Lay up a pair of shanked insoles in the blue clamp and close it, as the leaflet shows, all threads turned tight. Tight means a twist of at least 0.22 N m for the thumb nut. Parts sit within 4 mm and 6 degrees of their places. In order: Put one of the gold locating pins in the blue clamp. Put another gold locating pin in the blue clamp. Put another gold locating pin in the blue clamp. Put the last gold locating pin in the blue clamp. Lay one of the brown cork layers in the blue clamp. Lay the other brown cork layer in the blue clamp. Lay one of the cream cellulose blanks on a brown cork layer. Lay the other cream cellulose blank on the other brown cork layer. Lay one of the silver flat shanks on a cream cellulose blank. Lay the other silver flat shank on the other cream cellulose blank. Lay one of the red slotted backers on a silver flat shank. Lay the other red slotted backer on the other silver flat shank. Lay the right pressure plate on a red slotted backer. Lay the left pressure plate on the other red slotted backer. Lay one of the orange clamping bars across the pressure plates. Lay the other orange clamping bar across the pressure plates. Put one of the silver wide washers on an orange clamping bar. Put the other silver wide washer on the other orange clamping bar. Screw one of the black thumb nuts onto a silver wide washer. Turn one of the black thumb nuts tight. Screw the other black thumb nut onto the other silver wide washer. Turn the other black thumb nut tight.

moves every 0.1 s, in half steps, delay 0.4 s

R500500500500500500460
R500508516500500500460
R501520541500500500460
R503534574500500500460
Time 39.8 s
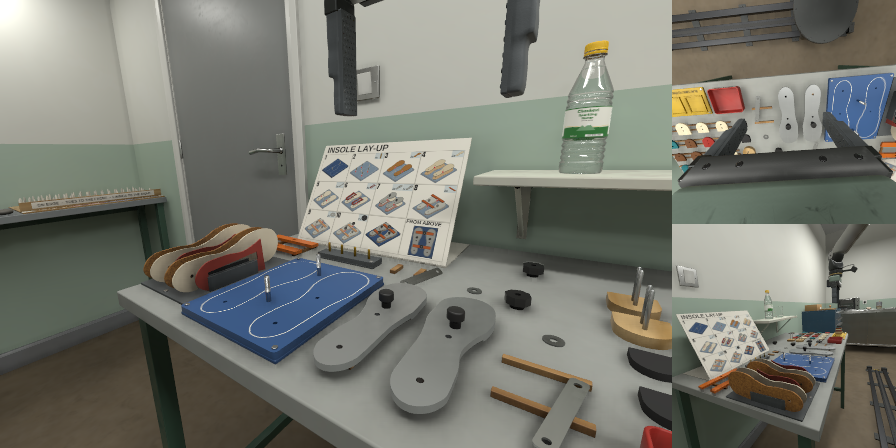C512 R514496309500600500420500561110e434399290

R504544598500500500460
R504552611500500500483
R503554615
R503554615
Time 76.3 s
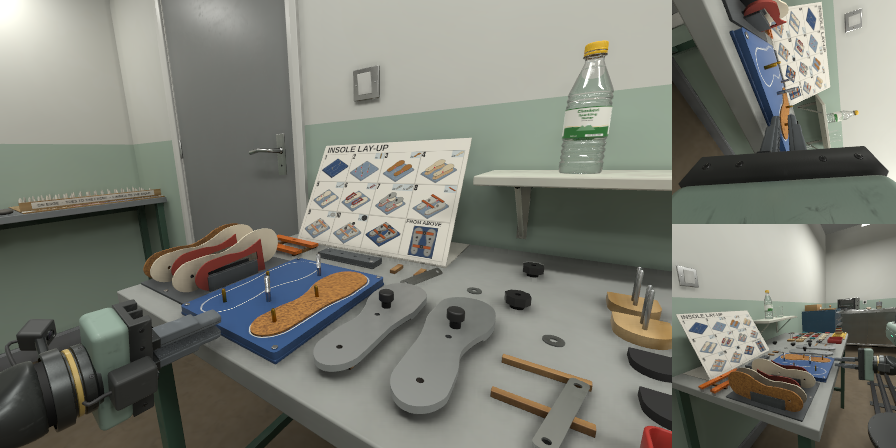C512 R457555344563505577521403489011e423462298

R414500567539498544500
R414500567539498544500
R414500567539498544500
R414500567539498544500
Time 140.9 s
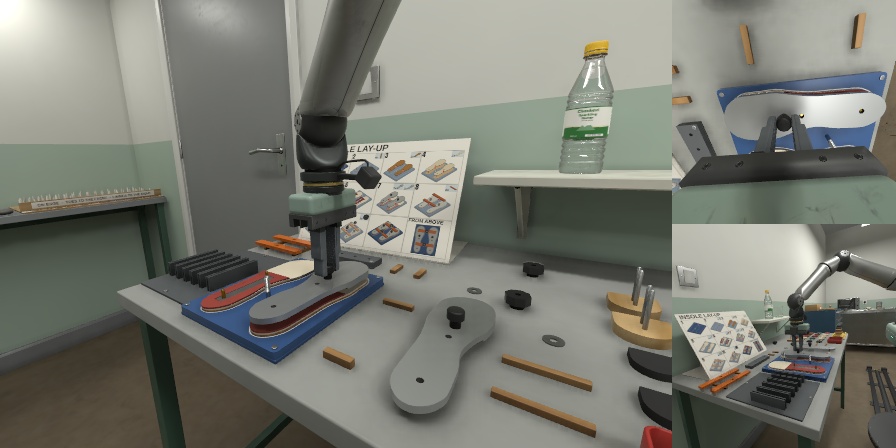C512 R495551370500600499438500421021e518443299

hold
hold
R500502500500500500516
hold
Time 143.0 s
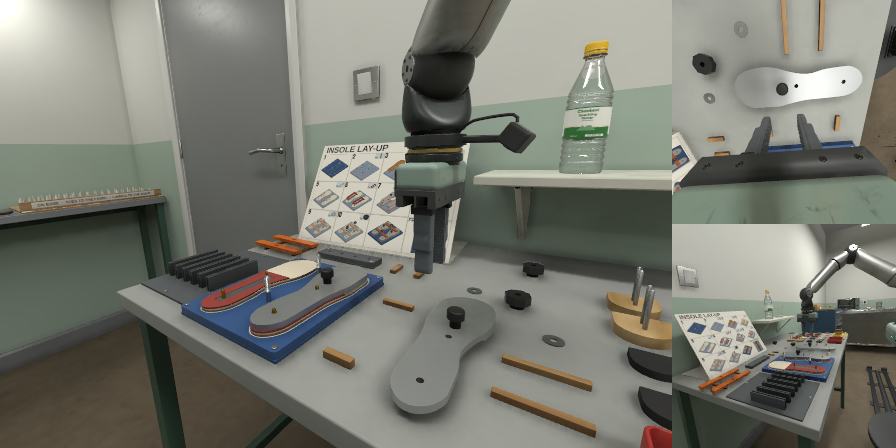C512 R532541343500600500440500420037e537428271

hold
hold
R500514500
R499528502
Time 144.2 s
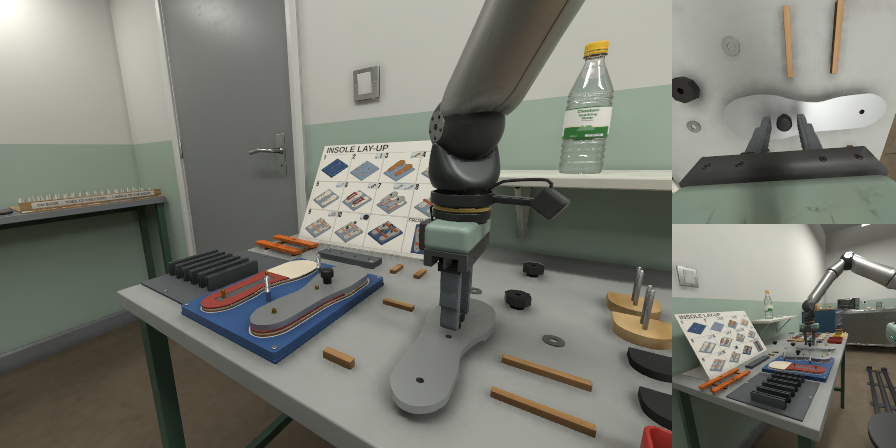C512 R536556340500600500440500420037e541435275

hold
hold
R500486500
R500464500
R495432503
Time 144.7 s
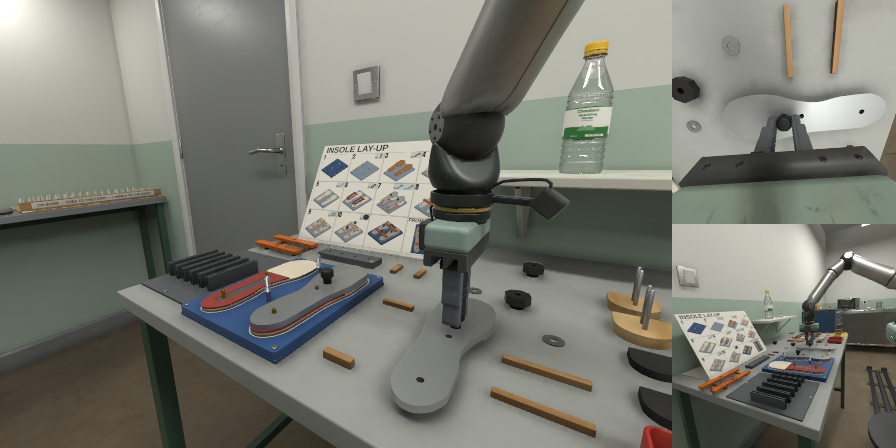C512 R536556340500600500440500420021e540435275

R486402512
R463406527
R432440551e468486521
R410474569
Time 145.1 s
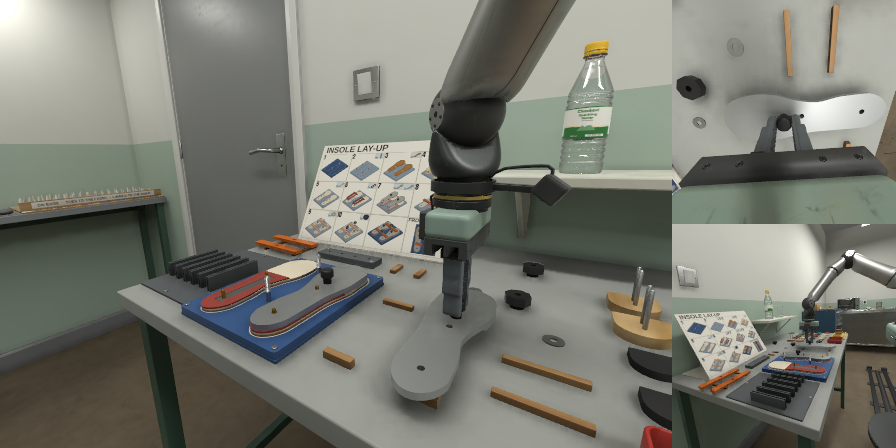C512 R536551340500600500440500420021e540433273

R403490574
R402496573
R402500573
R400498574
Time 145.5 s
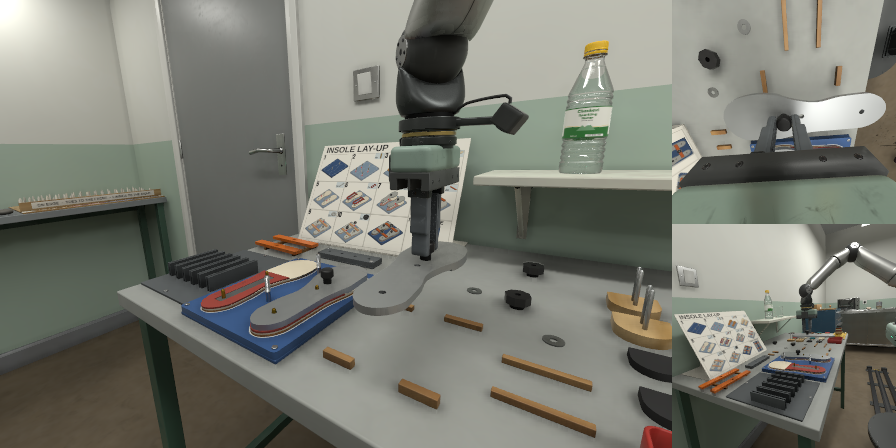C512 R525535349500600500440500420021e534426272

R402498573e452538564
R403498574
R405500572
R408512568
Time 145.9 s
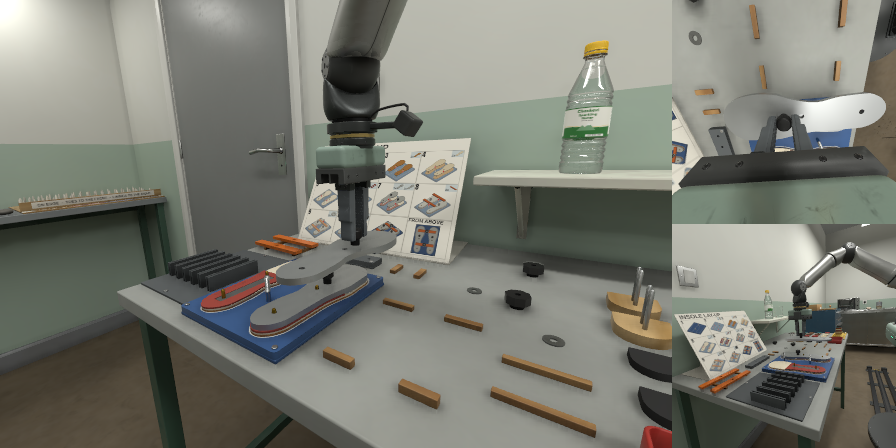C512 R503535365500600500440500420021e524431286

R419538561
R442556544
R474560520
R496544505
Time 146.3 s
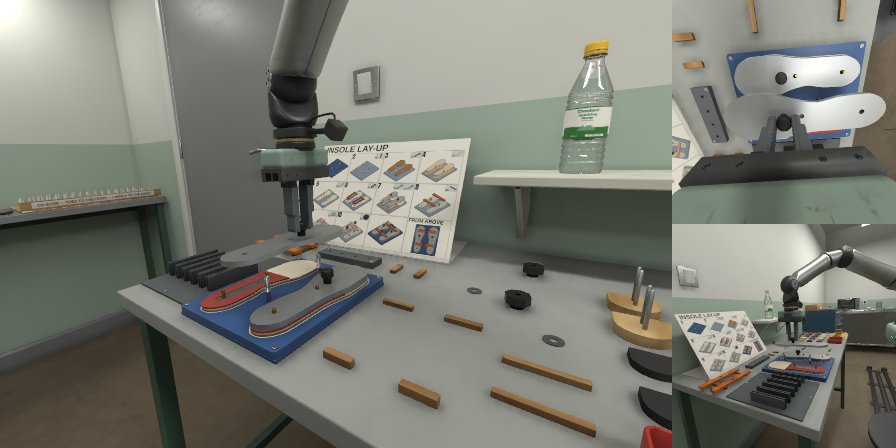C512 R482535381500600500440500420021e511440300

hold
hold
R501498498
hold
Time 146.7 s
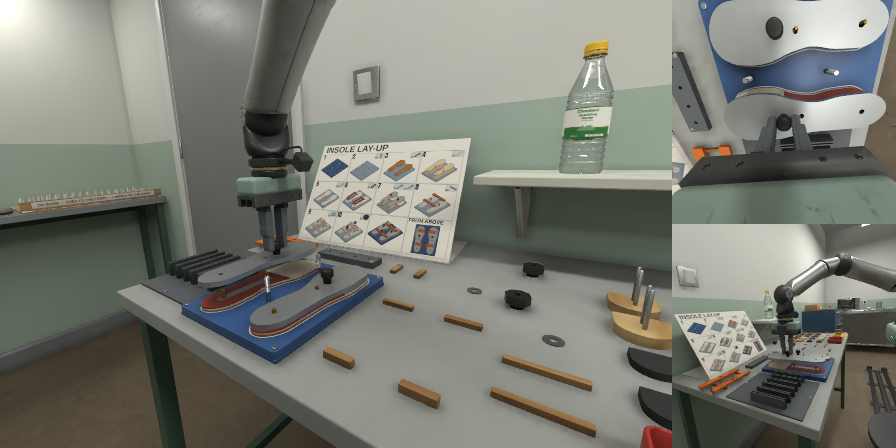C512 R471547388500600500440500420021e501451310

hold
R500502500
R500508500
R500510500
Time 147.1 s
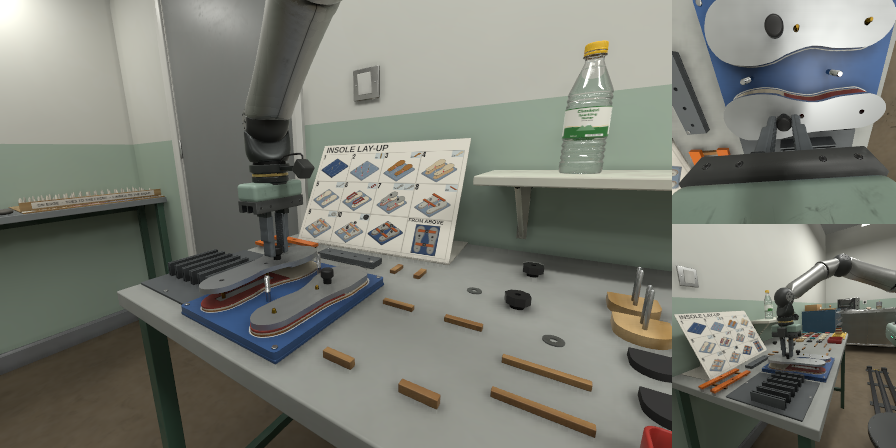C512 R471548388500600500440500420021e501453311

R501508498
R500508500
R502508501
R502508501
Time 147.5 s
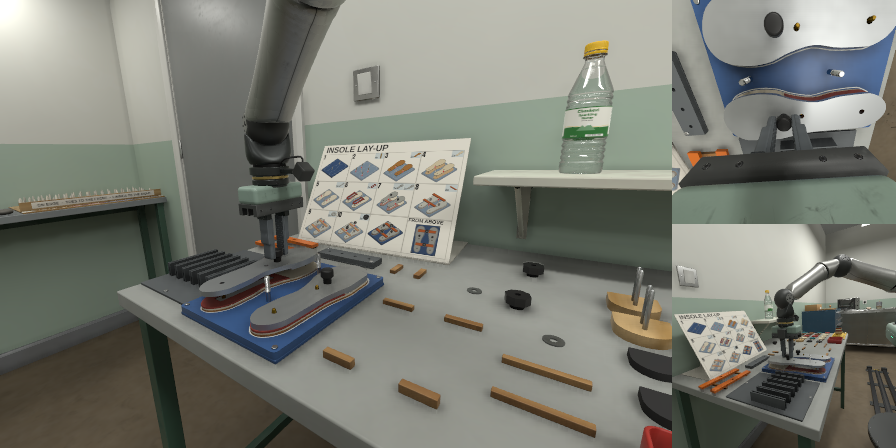C512 R471549388500600500440500420021e501453311

R502506501
R500506500
R500506500
hold
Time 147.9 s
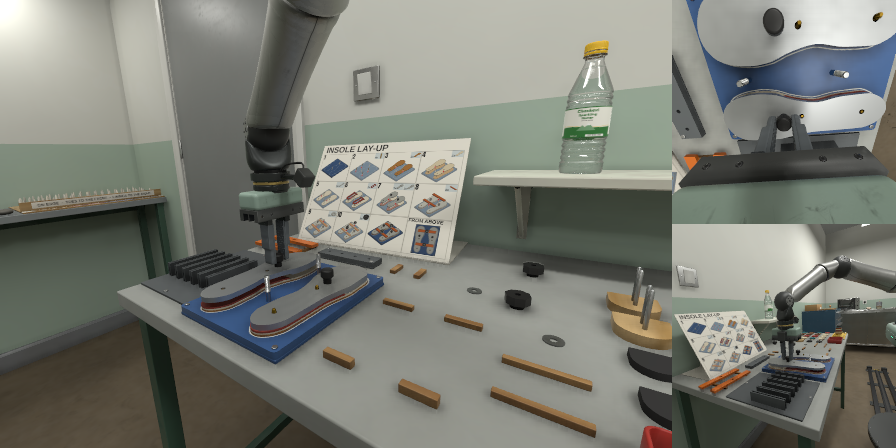C512 R472552388500600500440500420021e501454312

hold
R500502500500500500512
hold
hold
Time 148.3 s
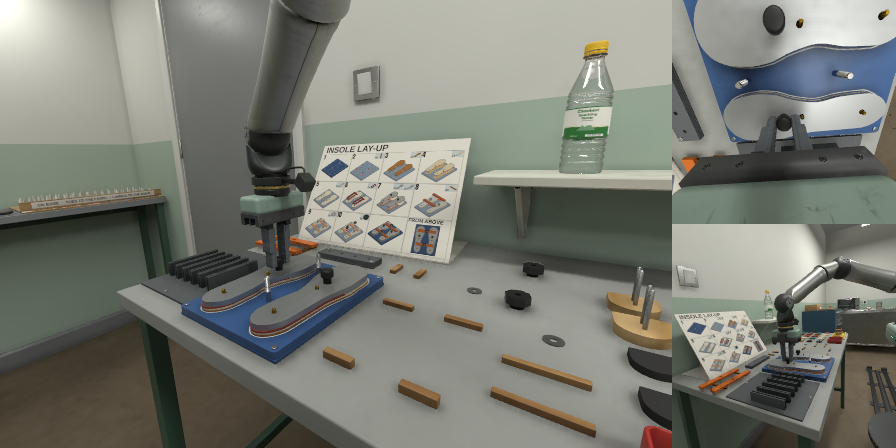C512 R472553388500600500440500420021e501455312

hold
R500496500
R501474498
R508448493e514472486
R535438472
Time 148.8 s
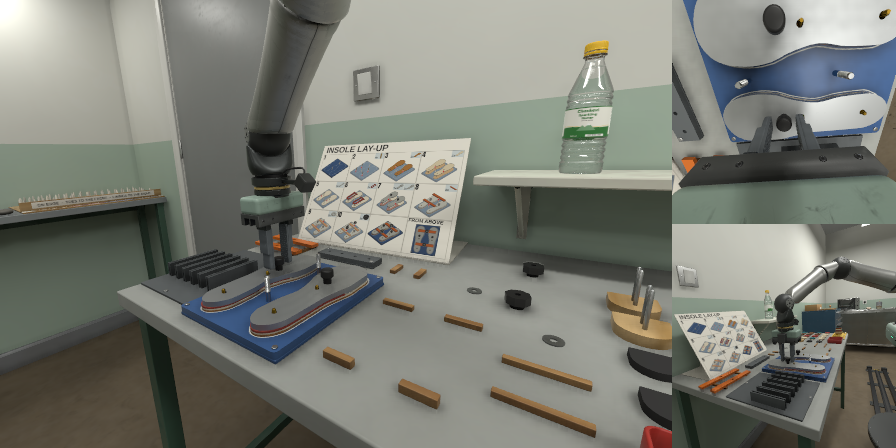C512 R472553388500600500440500420033e501456312

R565446450
R586466436
R597490426
R599500423
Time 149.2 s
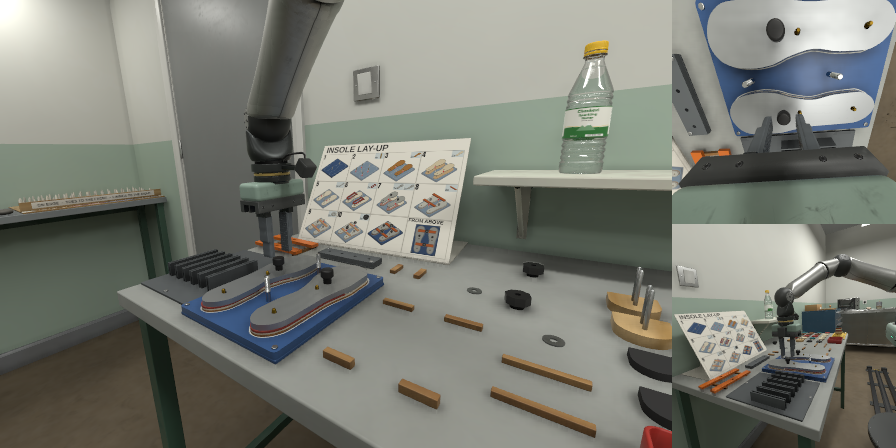C512 R473546387500600500440500420033e502452310

R599500423e562464437
R599500423e561470436
R595500428
R577500441
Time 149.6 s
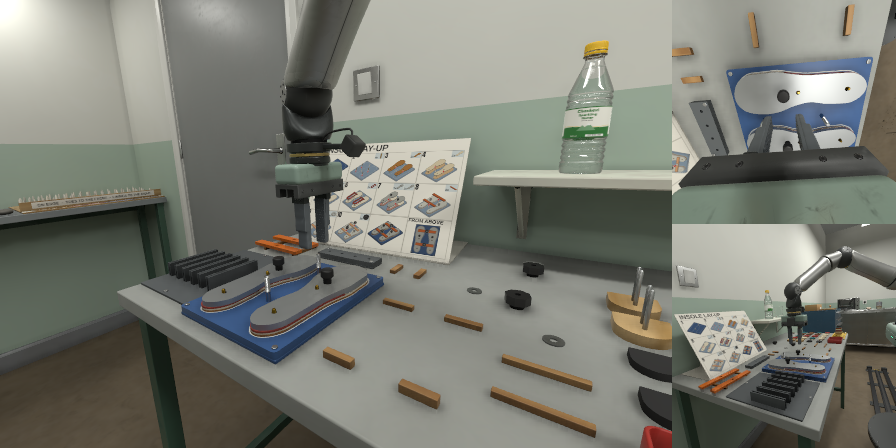C512 R493540372500600500440500420033e515439298

R558500456
R530500478
R509500492
hold
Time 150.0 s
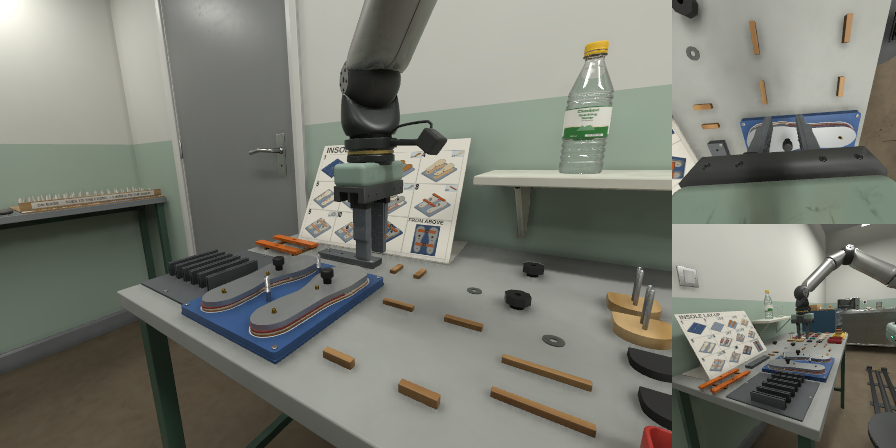C512 R514540356500600500440500420033e528431284

hold
B500501500
B500505500
B500514500
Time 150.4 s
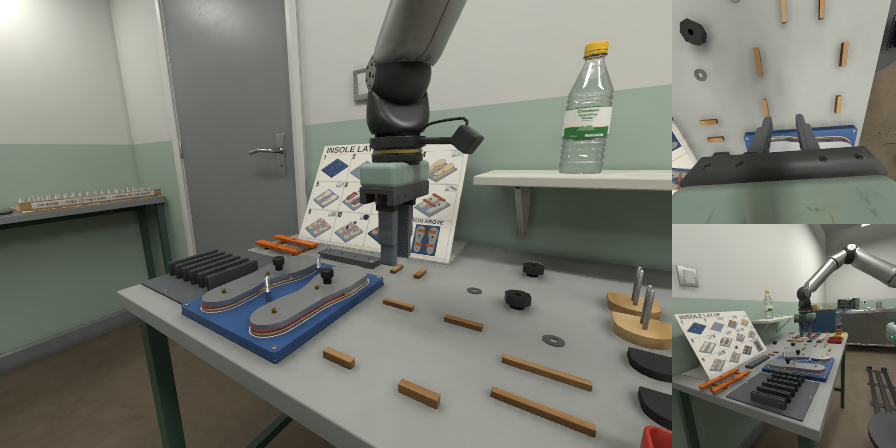C512 R519540352500600500440500420033e531429279

B500524500
B500533500
B500541500
B501549500
B501556500
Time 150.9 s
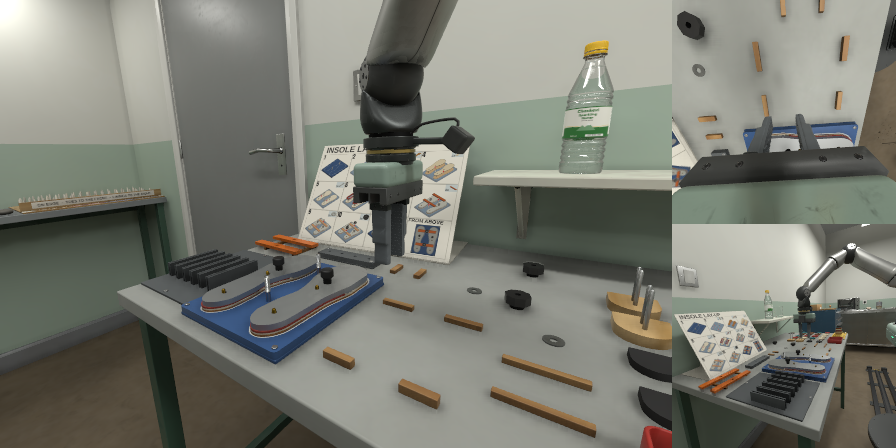C512 R516540354500600500440500420033e529429281

B500561500
B500564500
B500566501
B500568501
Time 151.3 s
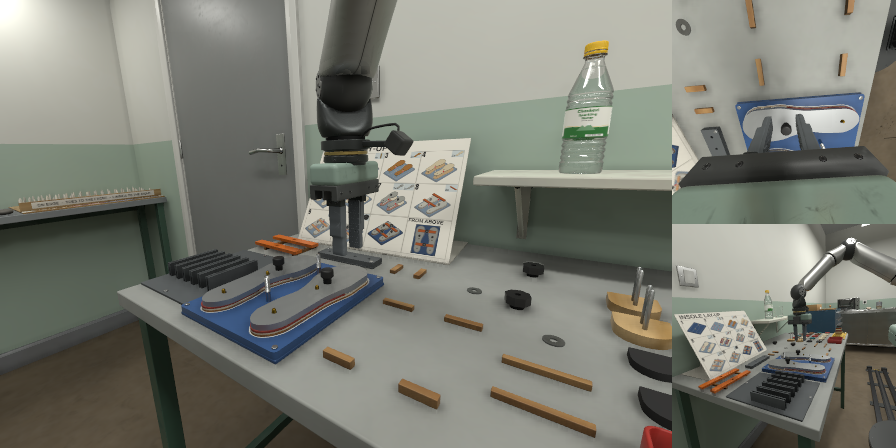C512 R501540366500600500440500420033e515429291

B501567500
B501565500
B500562500
B500557500
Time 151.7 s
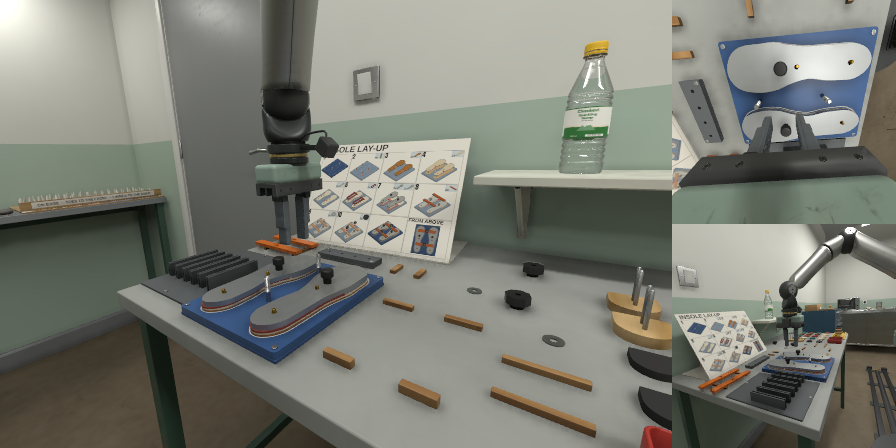C512 R478540384500600500440500420033e493429308

B500551500
B500544500
B501537500
B501528500
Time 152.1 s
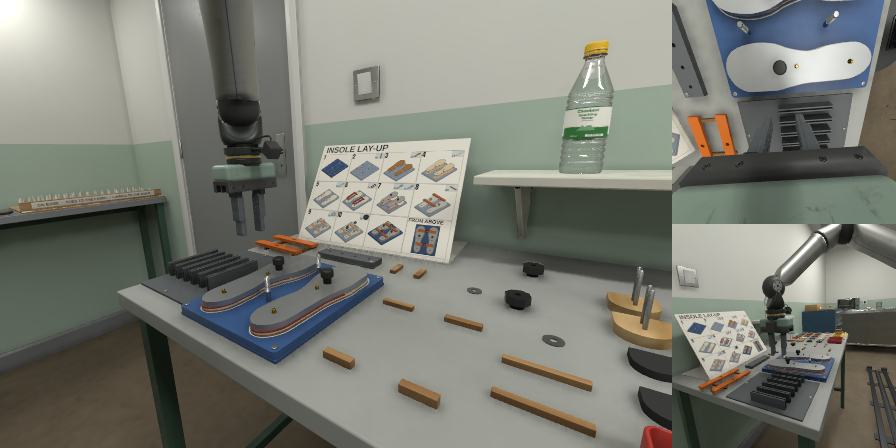C512 R455540401500600500440500420033e469429326

B500518500
B499509500
hold
hold
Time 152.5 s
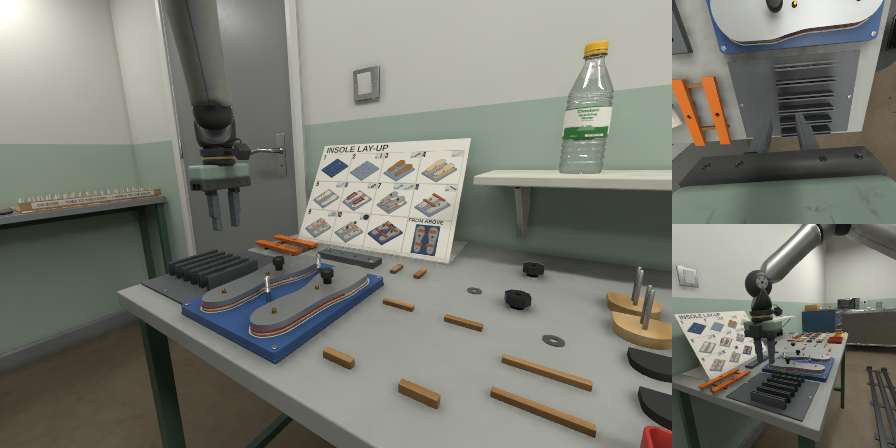C512 R441540412500600500440500420033e453429338

hold
hold
R516498518500502500503
R535498540
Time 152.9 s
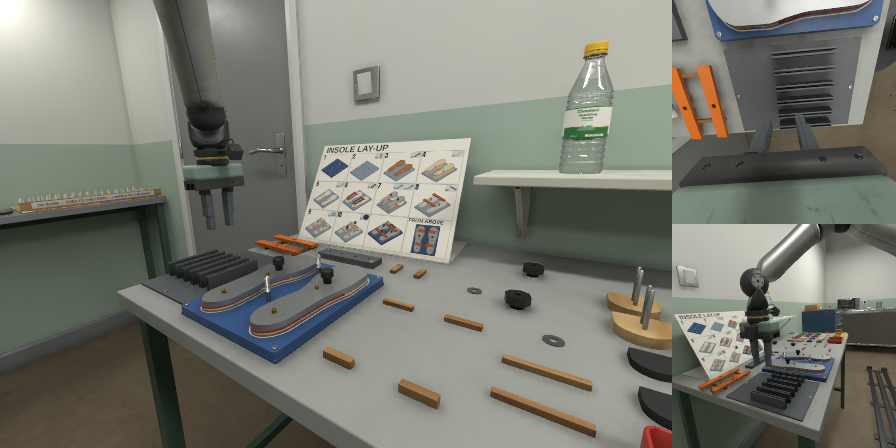C512 R438540414500600500440500420033e449429341

R552498564500504500500
R563496578500506500500
R570500586502508501500
R571510584
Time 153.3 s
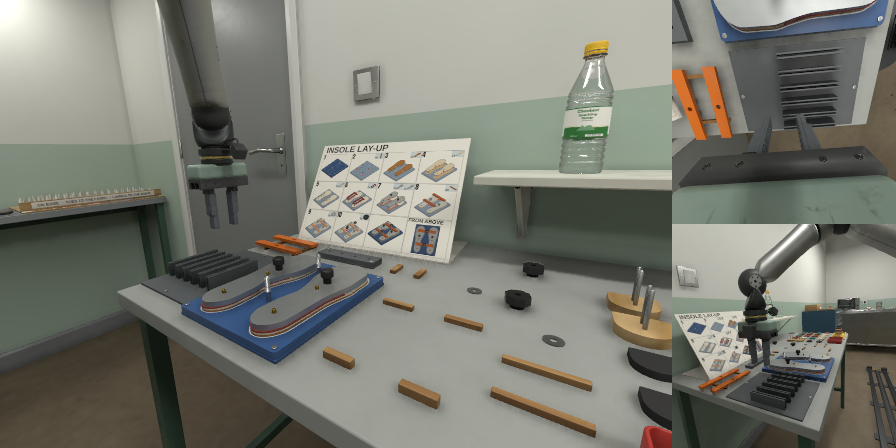C512 R440540417500600500439500421036e450430342

R558540569501504498500
R538570548501504498500
R520572526
R507556508
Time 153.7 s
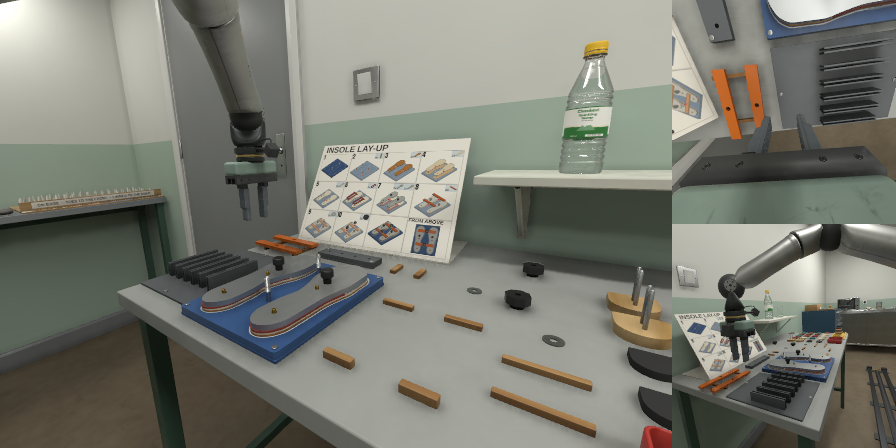C512 R454540434499600500436500423036e452442350

R500528500e509520502
R500510500e506508499
hold
hold
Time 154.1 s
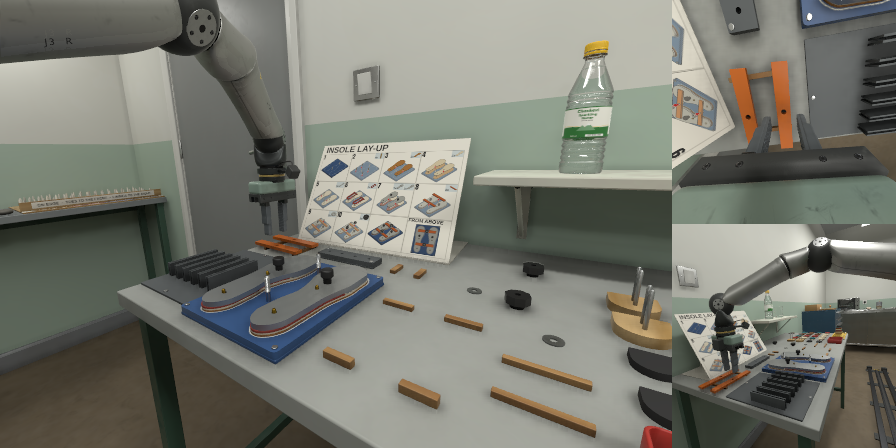C512 R461553443499600500434500425036e452459359

hold
hold
hold
R501500498
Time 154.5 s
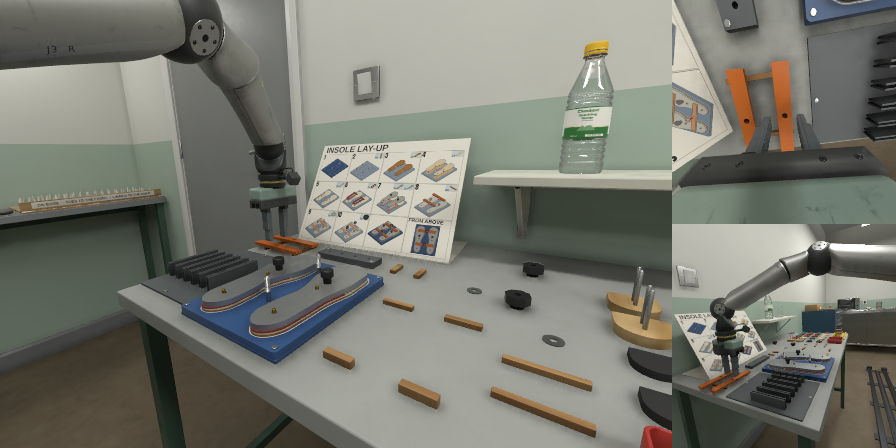C512 R461555443500600501434500425036e453461360

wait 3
R500514500
R499530502
R499530502
R500520500
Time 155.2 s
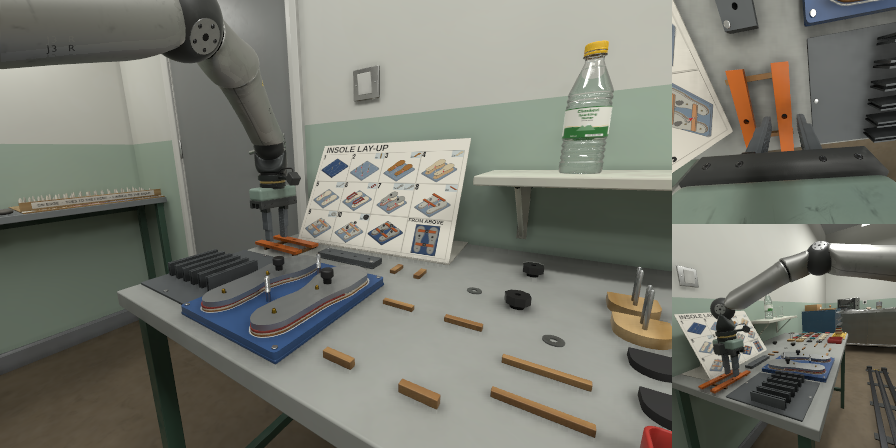C512 R462555443500600501434500425036e453461359

R500510500
R500506500
hold
hold
